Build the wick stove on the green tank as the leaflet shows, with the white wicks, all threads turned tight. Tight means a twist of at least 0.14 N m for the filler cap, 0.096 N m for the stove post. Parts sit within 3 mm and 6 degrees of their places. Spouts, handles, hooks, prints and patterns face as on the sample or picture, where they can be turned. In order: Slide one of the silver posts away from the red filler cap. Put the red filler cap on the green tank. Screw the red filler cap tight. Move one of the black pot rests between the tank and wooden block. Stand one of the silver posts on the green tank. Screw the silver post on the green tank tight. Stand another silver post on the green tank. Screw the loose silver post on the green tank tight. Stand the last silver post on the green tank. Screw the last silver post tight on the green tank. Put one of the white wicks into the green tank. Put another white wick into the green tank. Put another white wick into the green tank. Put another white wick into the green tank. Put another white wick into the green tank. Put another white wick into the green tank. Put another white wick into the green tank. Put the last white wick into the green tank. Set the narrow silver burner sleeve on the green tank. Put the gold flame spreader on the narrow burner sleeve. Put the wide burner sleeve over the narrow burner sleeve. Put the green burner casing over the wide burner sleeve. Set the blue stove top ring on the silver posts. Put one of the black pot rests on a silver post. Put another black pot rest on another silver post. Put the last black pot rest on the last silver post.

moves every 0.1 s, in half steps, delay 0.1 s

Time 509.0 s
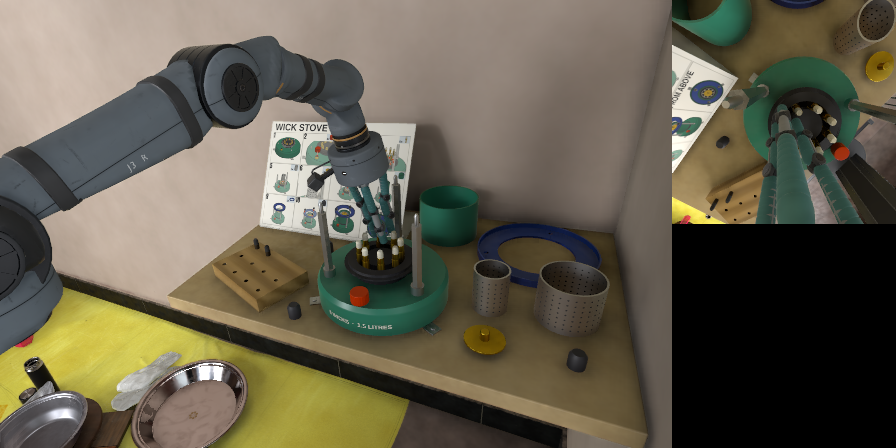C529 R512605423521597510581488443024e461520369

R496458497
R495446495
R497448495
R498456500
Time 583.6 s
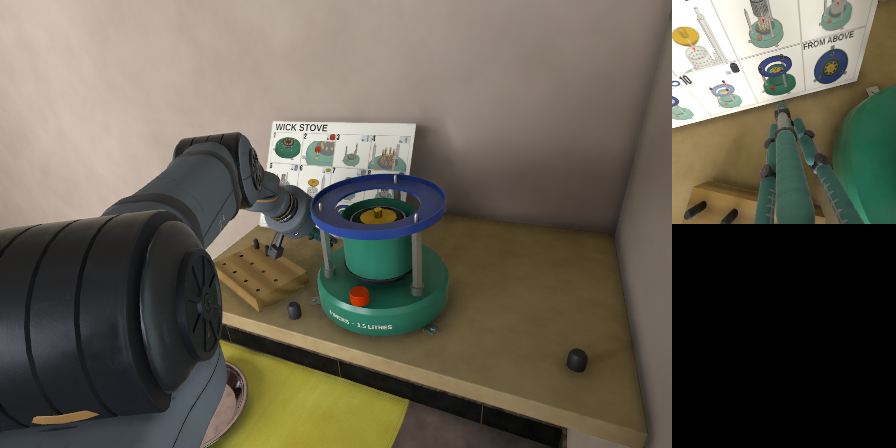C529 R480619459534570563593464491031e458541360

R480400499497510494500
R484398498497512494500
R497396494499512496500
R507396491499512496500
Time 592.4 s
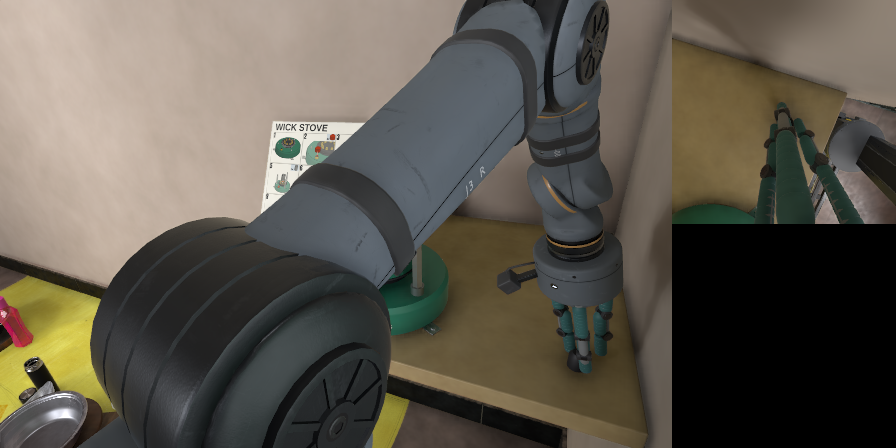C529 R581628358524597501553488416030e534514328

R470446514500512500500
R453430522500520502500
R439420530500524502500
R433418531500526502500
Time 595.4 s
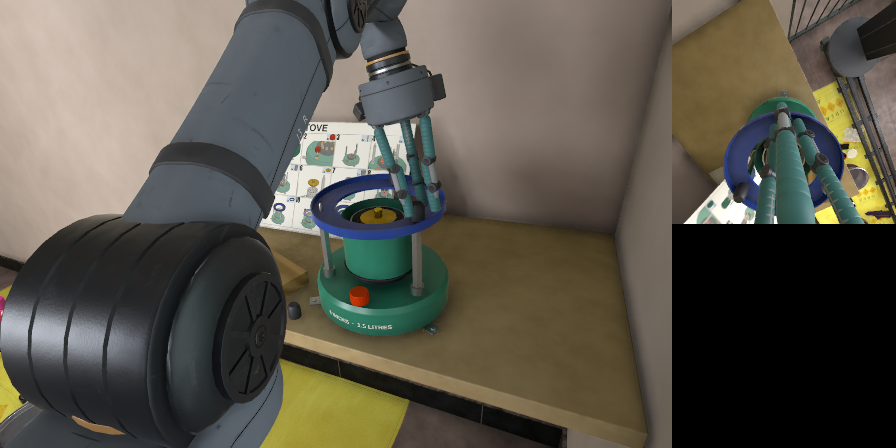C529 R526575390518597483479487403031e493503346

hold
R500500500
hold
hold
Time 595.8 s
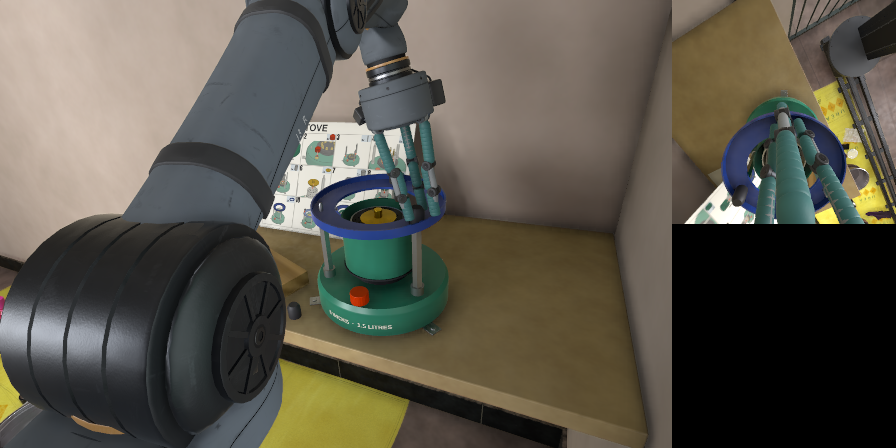C529 R526577390519597483479487403030e493503346

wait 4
R500502500
hold
hold
R500502500498500500510
R500502500498500500508
R500502500
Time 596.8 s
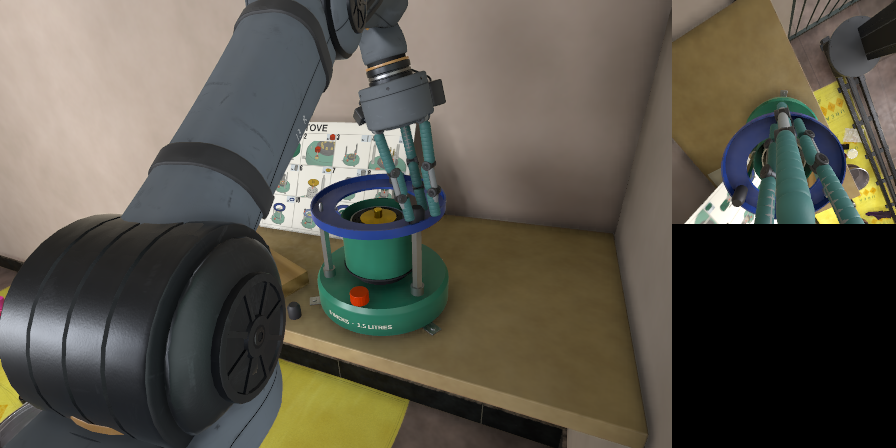C529 R526577390519597483479487403033e493503347

hold
R498490500
R498472502
R494462503500500500505
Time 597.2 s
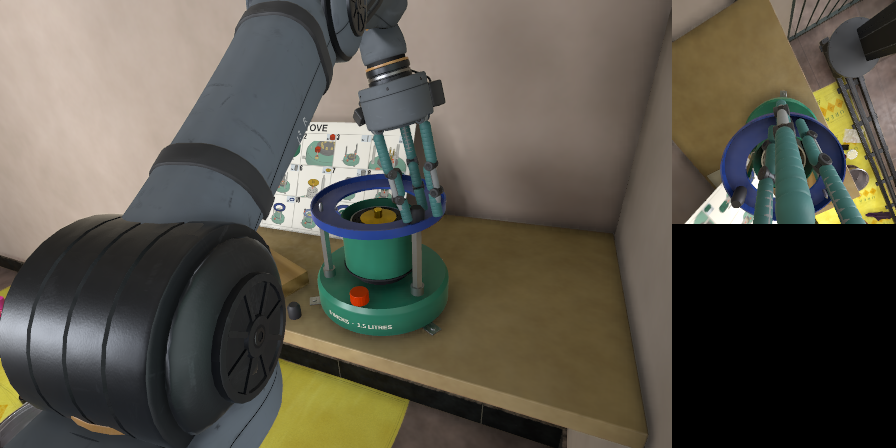C529 R526576390519597483479487403039e493503347

R490466501
R475472494500498500500
R452476485500494500500
R426480478500492502500
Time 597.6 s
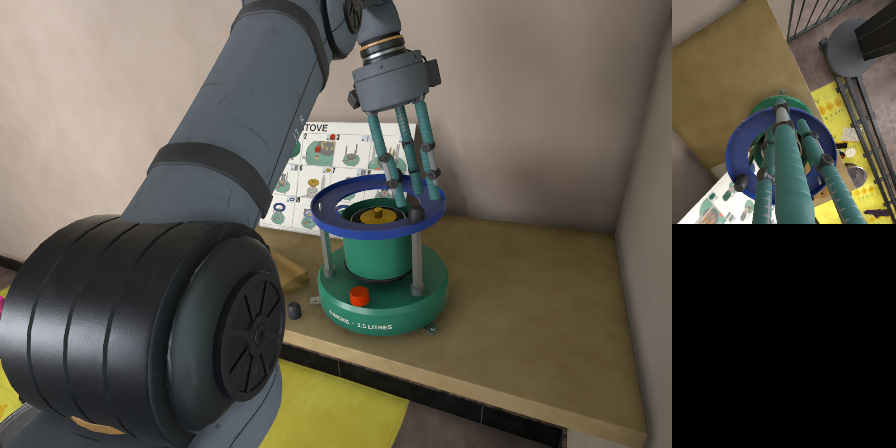C529 R523569390519597483479487403044e492501346

R409486473500490502500
R400496476500488502500
R398506480500488502500
R399518486498488502500
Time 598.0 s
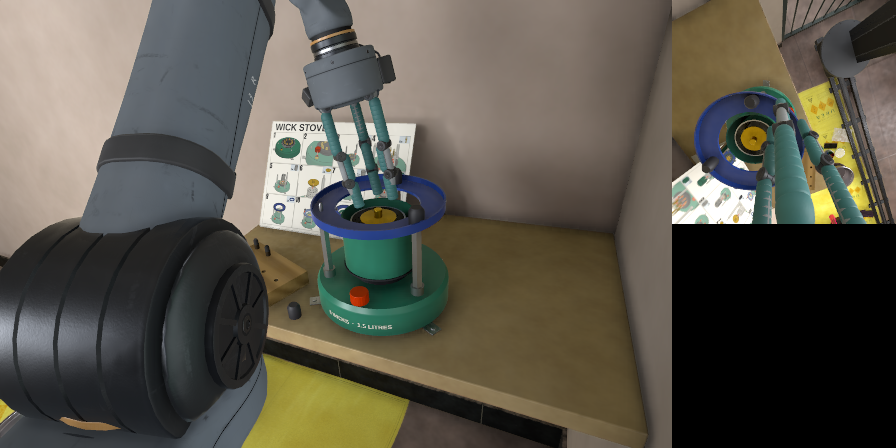C529 R505566385519597485487487402044e480488339

R402528493498486502500
R407542499500486502500
R414554506500486500500
R425566516500488500500
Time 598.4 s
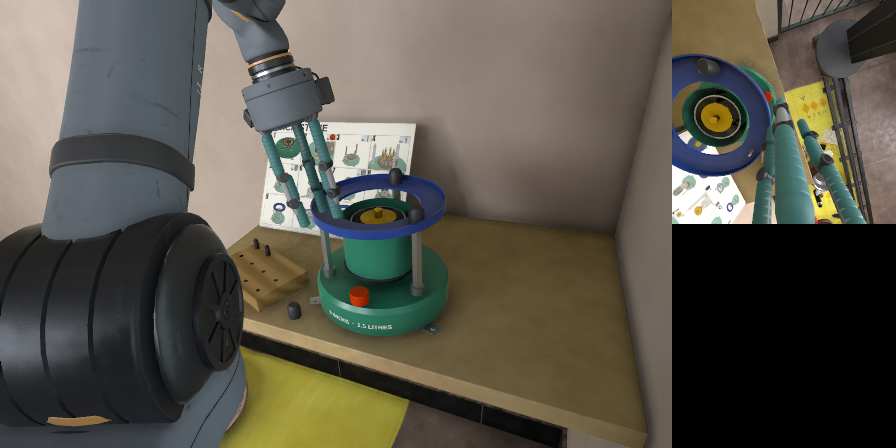C529 R484572383520597487497487401044e468484337

R436576524500488500500
R452584530502488500500
R463590533502488500500
R475594535502490500500
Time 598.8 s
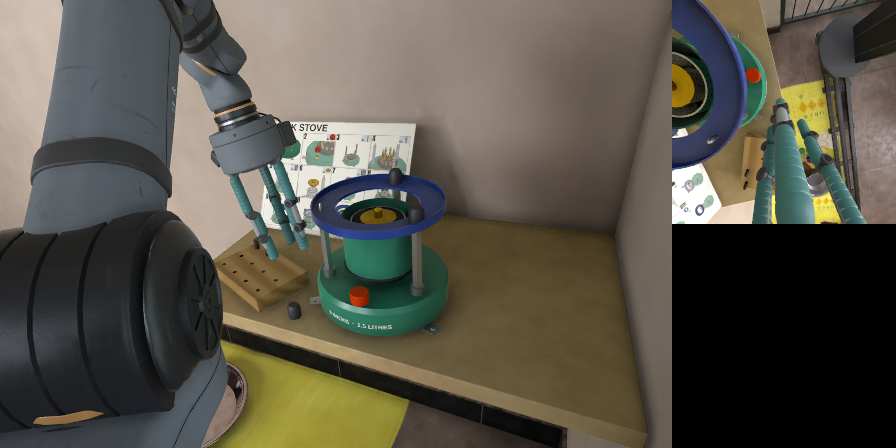C529 R470588388522597488506487401044e459492343

R485596536502492500500
R493594535502492500500
R502590533504492501500
R504578527504494501500
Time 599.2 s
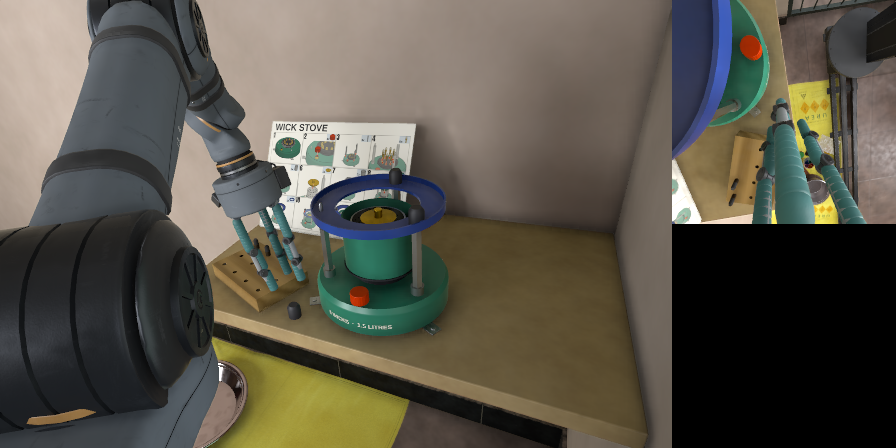C529 R466608395523597489513486402044e455507353

R505556521502496500500
R504534513
R503514505502498502500
hold
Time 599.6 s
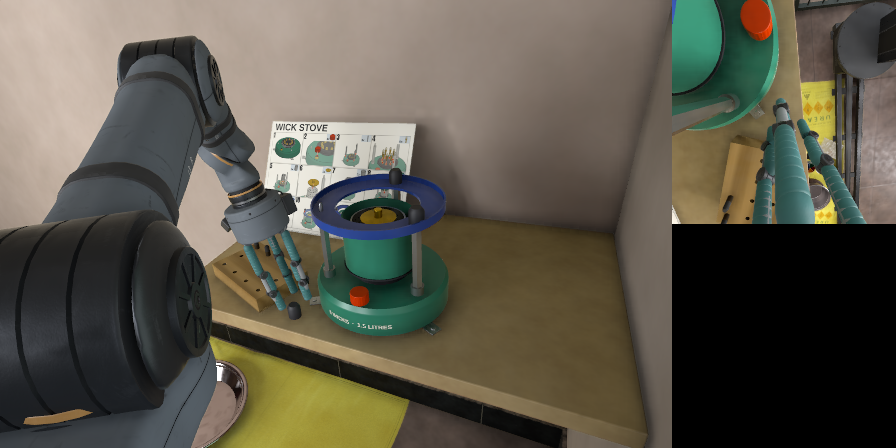C529 R466621399524597491516487402044e454518357

hold
hold
hold
hold
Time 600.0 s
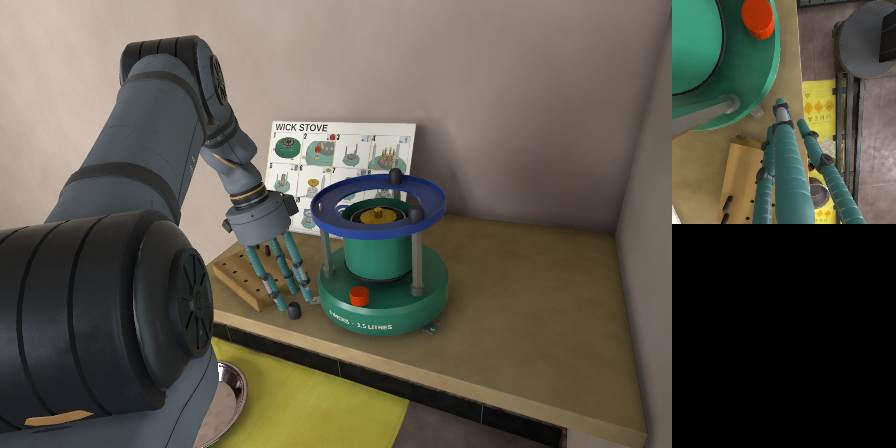C529 R467622399523597492517488402044e455517357

hold
R502512502500500498500
R504524503500498498500
R504530503
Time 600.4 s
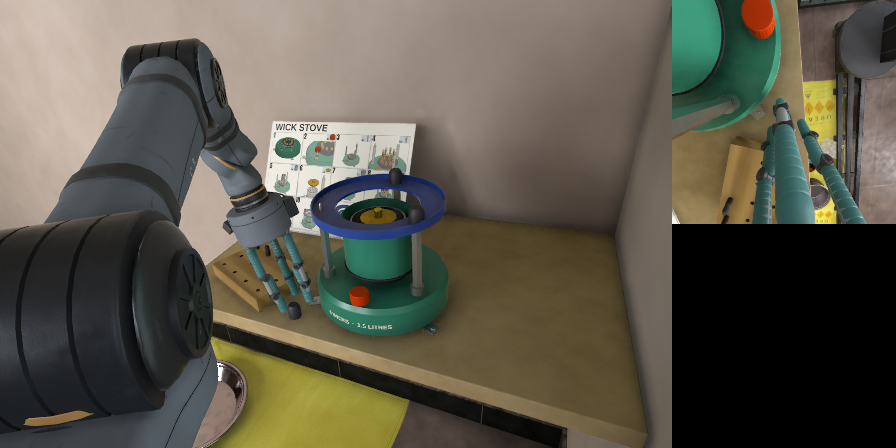C529 R467623399523597492517487402044e455518357

R504526501
R502518498502500500500
hold
hold
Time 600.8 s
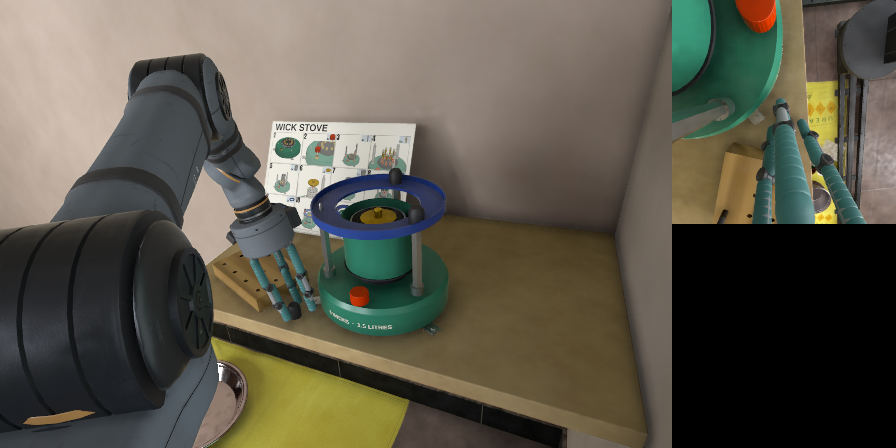C529 R468628399524597492517488402044e455522358

R500498502500500500478
hold
hold
hold
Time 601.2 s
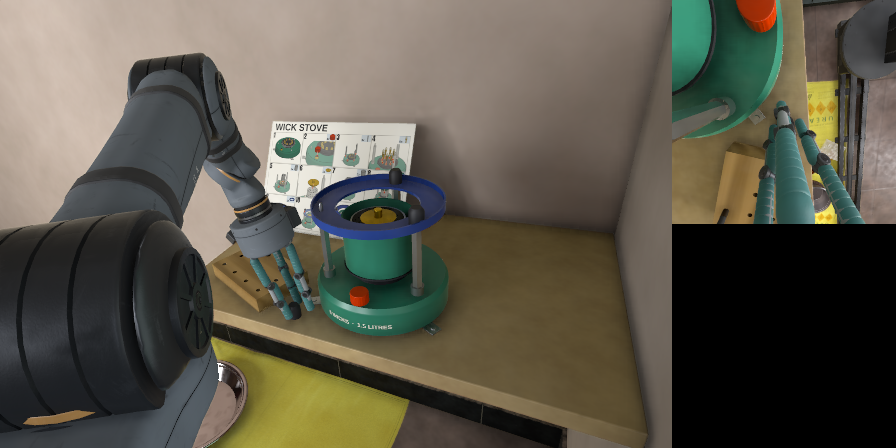C529 R467628400524597492517488402032e455522358

hold
hold
R500498500
R498480500
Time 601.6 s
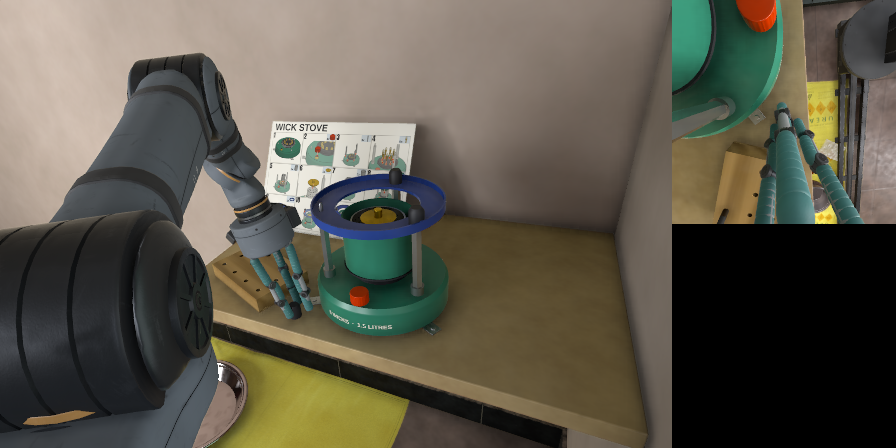C529 R467628400523597492517488402030e455522358

R496458501500498500500
R485430504502494498500
R477410505503492496500
R475400509503488496500
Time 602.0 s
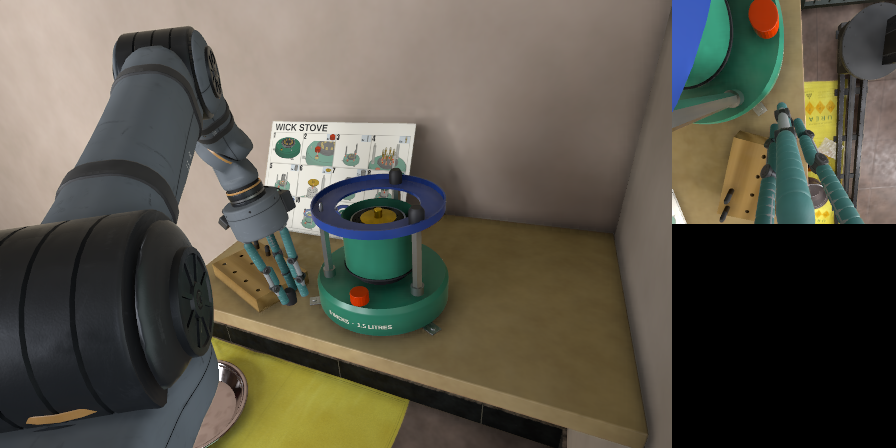C529 R466617401524597495520490403030e454515356

R478398511500486498500
R488396514500484498500
R500396514500484498500
R518398517498484498500
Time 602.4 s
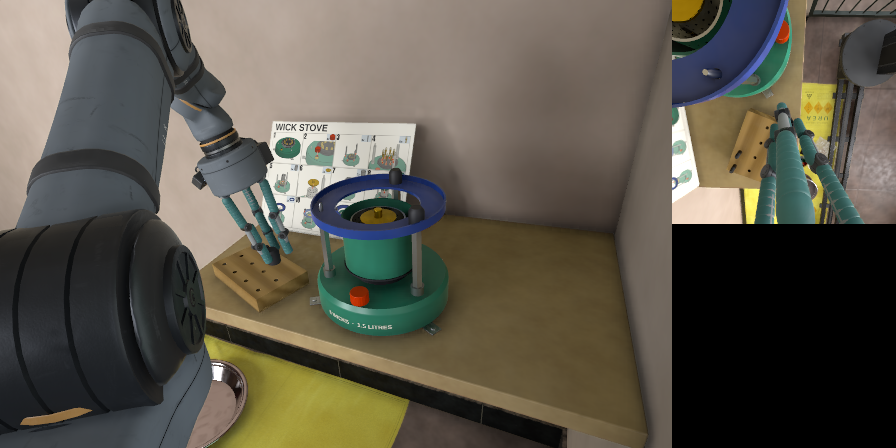C529 R462595403526597499531491405030e451503350

R534402519498482500500
R552416521496482501500
R568430521496482501500
R578454521496482501500
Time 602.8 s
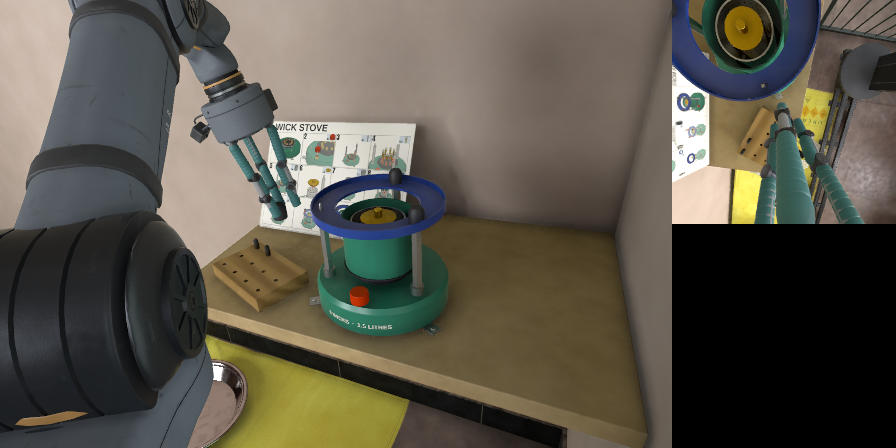C529 R470575407526597501543489410030e455498348

R580476519498484502500
R565498515498488500500
R545508512500492500500
R521508507
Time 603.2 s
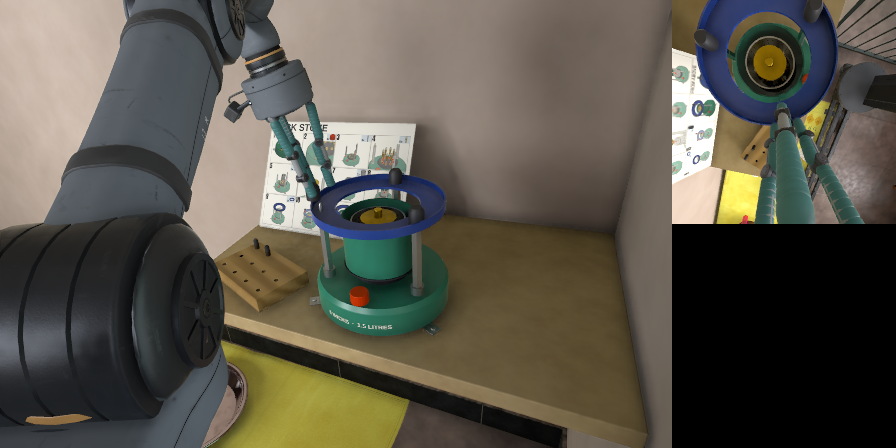C529 R485570410524597501552488416030e465502350

R508502503500498498500
hold
R498500500500500500500
hold
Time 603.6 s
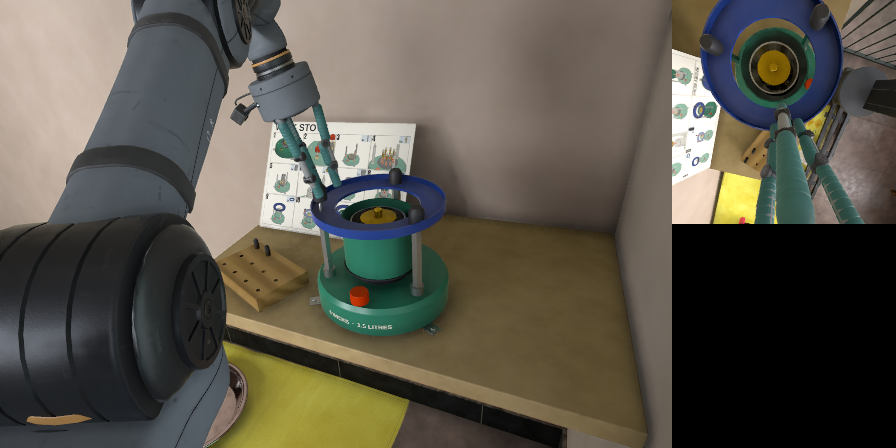C529 R487571411525597502554488416030e466503351

hold
hold
R500506500
R498512500
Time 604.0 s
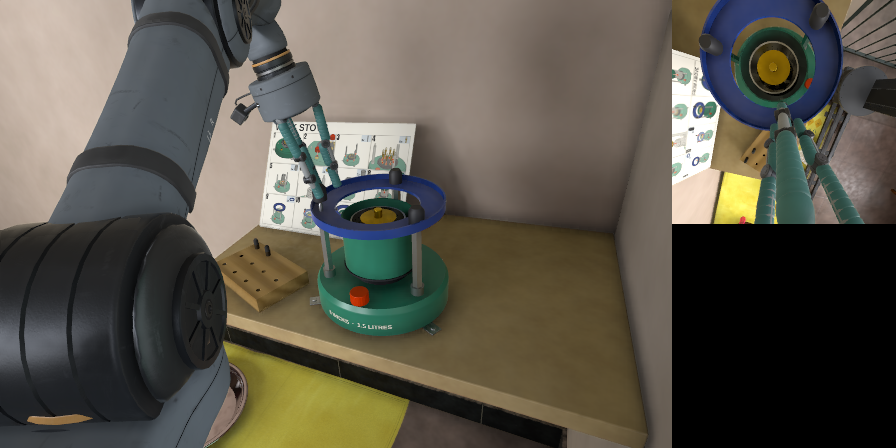C529 R487571411525597502553488416030e466502351

R498514500
R500514500
R500518500
R500520500
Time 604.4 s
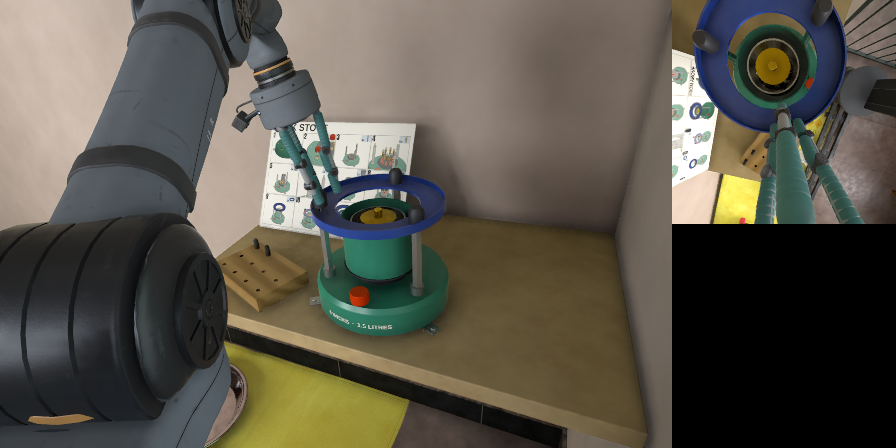C529 R486575411525597502553488416030e466502351

hold
R500502500
hold
hold
R500502500500500500510
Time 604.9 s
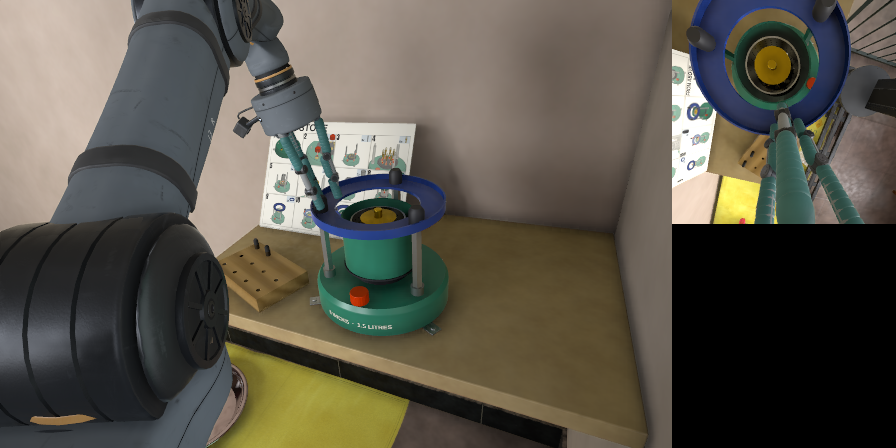C529 R486577411525597502553488416030e466502351

R500502500500500500509
hold
hold
hold
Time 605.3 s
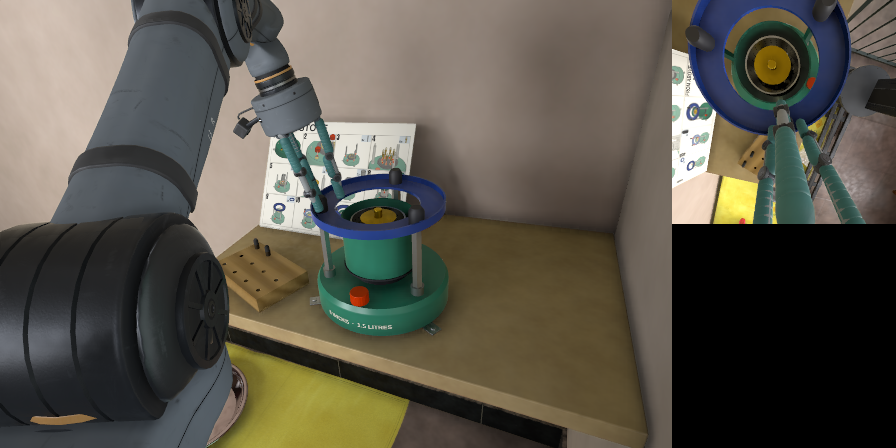C529 R486577411525597502553488416039e466502351

hold
R498490500
R496472499
R494462497
R493462493
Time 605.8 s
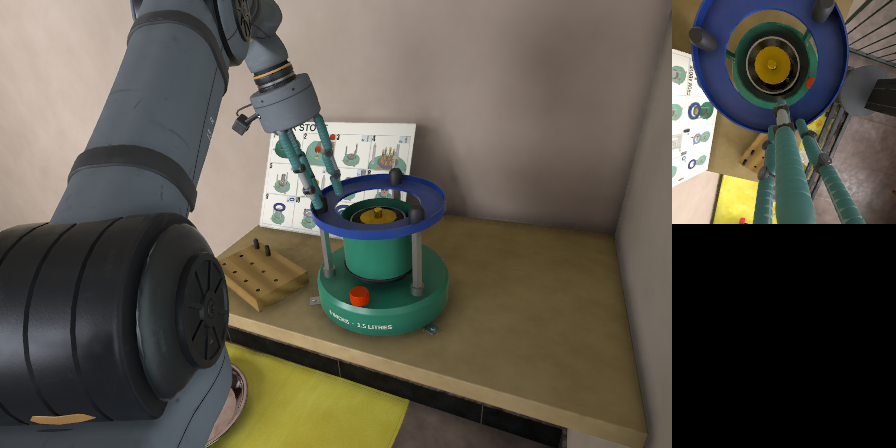C529 R486574411525597502553488416039e466502351

R487466480498500500500
R475470458
R464474437498500500500
R459476420
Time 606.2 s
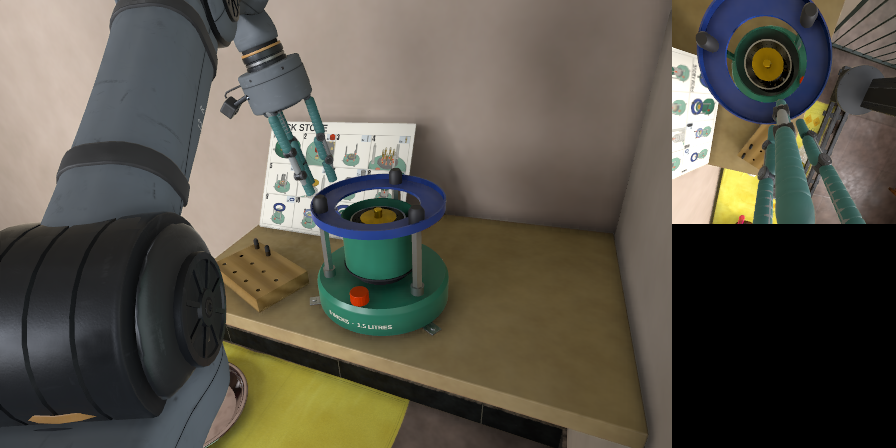C529 R482566405525597501554488417039e463491343

R457482413
R462490412
R470498423500502500500
R480502441
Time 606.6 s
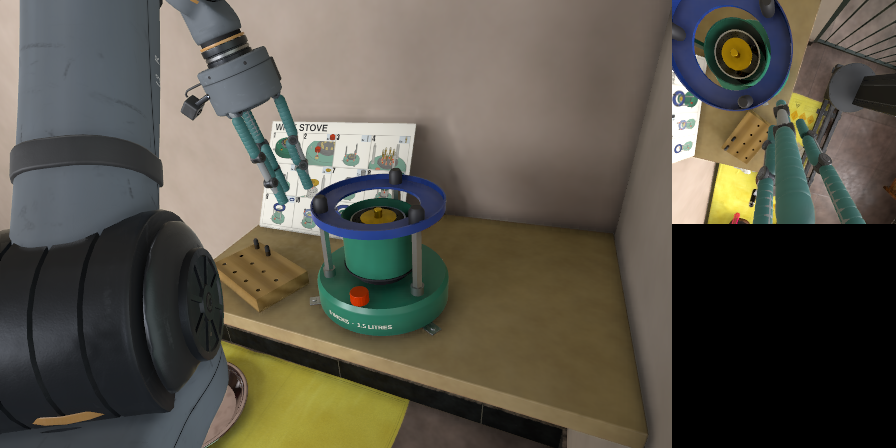C529 R474563389525597502554488417039e461479330

R491504464
hold
hold
R500500500
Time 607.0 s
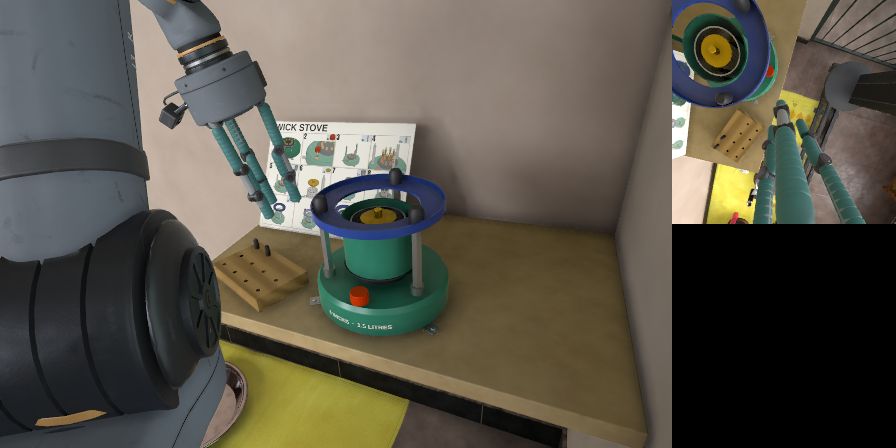C529 R471563381525597502553488416039e460475323

hold
hold
hold
hold
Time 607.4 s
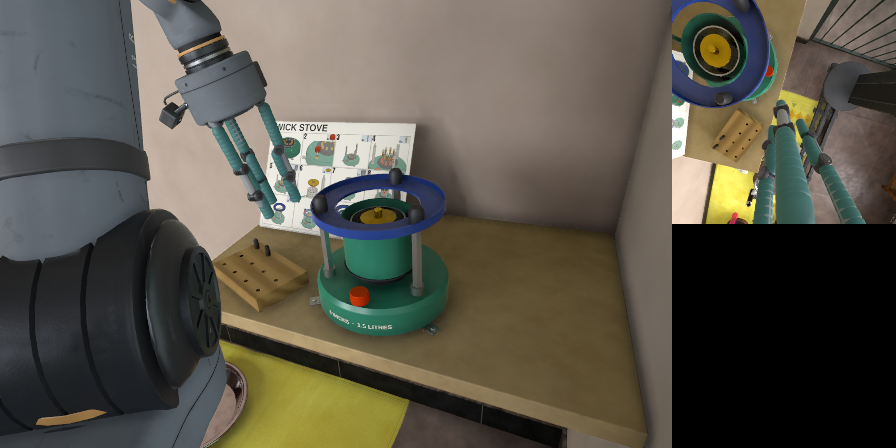C529 R471563381525597502553488416039e460475323

hold
hold
hold
hold
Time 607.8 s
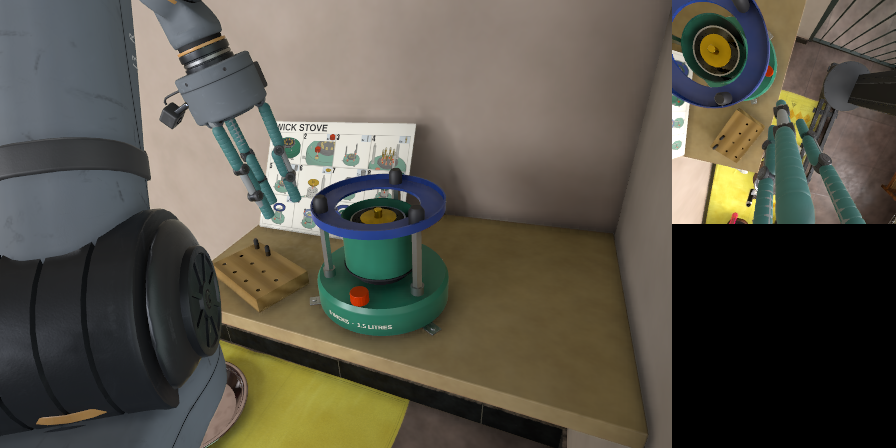C529 R471563381525597502553488416039e460475323

hold
hold
hold
hold
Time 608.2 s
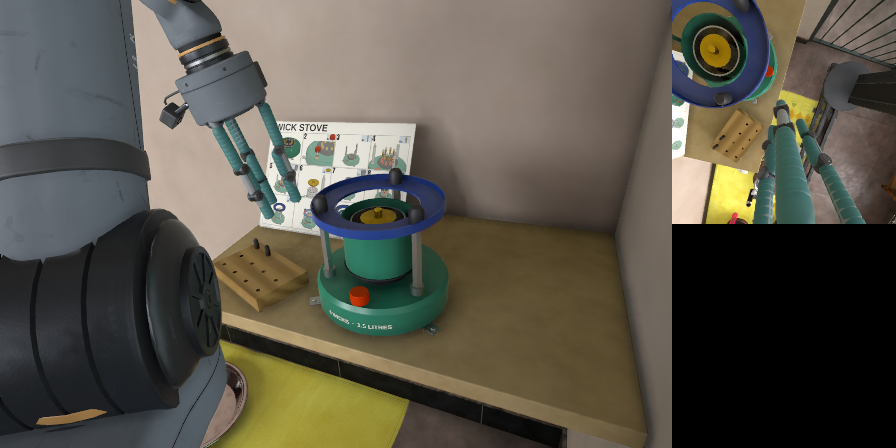C529 R471563381525597502553488416039e460475323

done
